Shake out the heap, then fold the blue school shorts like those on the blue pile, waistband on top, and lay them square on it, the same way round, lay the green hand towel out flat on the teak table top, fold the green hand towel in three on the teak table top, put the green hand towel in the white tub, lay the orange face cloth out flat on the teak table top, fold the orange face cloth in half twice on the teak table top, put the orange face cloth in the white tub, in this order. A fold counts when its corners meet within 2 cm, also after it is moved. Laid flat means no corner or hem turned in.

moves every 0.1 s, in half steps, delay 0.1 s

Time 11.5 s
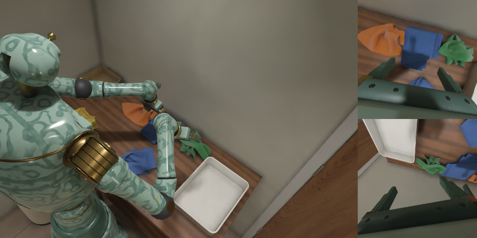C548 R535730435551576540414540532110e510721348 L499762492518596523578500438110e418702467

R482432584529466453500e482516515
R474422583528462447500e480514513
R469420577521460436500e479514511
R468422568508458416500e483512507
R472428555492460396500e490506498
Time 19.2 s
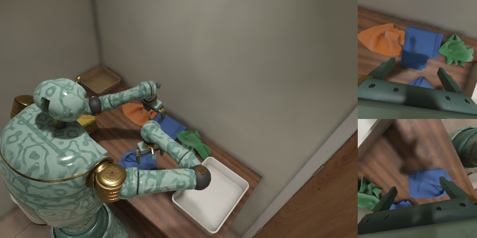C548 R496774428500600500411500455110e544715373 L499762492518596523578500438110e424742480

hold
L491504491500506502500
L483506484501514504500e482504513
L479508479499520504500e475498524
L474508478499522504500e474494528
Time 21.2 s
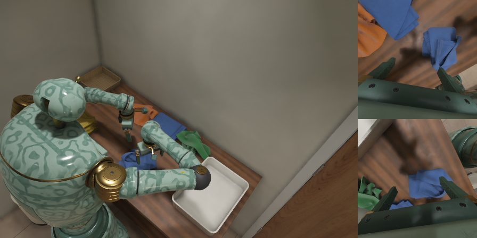C548 R496774428500600500411500455110e543715373 L467772464507600503495504400110e404740497

L468510475497526507500e491496507
L470508476499524506500
L474506478499522506500
L477506479499520506500
L479506483499516504500
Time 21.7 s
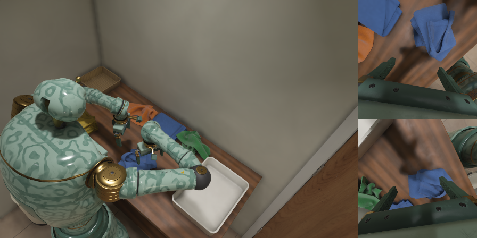C548 R496774428500600500411500455110e544715373 L460774458502600501473501404110e402739498

L488502490498510502500
hold
hold
L502504502500506500496
L504508501500516500491
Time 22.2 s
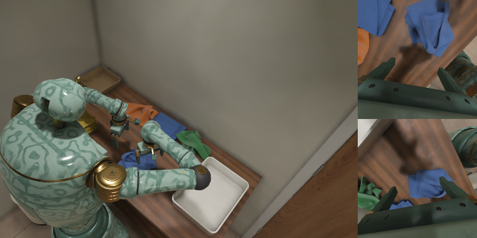C548 R496774428500600500411500455110e544715373 L459775457501600500467500406106e401740498

L506510501500520500500
L509512503500522500493e503504495
L510514502500526500500
L510514502500528500493
L510514502502530500500
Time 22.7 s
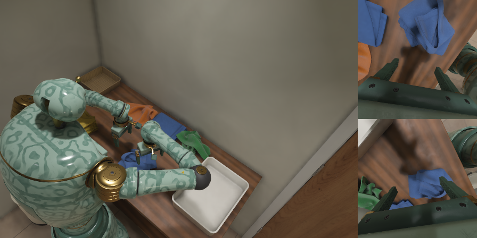C548 R496774428500600500411500455110e544715373 L461779458500600500446500416087e402743496

L510516502502532500493
L511518504500532500500
L513518504500532500492
L512516502500534500500e502510490
L511516504502534500493e503502495
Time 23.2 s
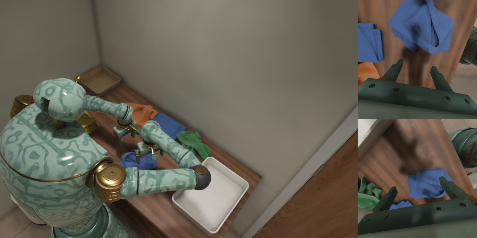C548 R496774428500600500411500455110e543715373 L464784459500600500423500436072e403748492

L511518504500534500500e503510491
L510518502500532500494
L512514502500530500500
L510514502500528500495
L509514503502526498500
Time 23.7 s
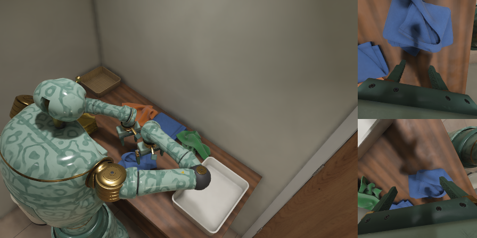C548 R496774428500600500411500455110e544715373 L468788460499600500407499462054e404752488

L509512503502524498496
L507510503500522500500
L506508501500518500500
hold
L500502500500502500500
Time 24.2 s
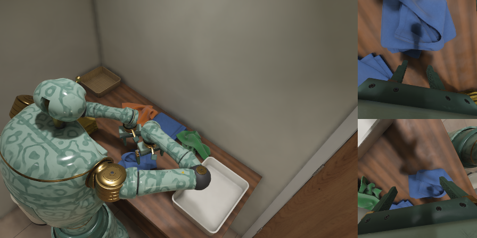C548 R496774428500600500411500455110e544715373 L470791461500600500402500479050e404755486

hold
hold
L508528497500498500493
L518558497500496500487
L522570497502496498500
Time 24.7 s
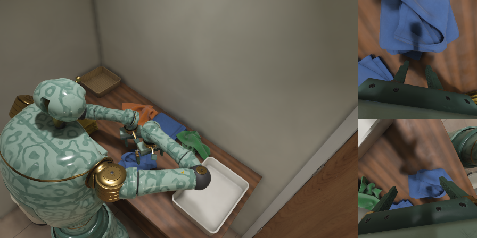C548 R496774428500600500411500455110e544715373 L471798460499600500402499478037e404759481

L518566497502496498500
L510542497
hold
hold
hold
hold
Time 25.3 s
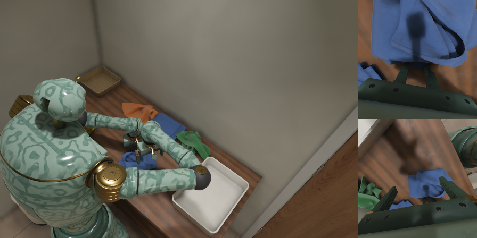C548 R496774428500600500411500455110e544715373 L474807460500600500403500476037e404763476

L500500500
L500504500
L500508500
L500510498
L500510498
L500510500
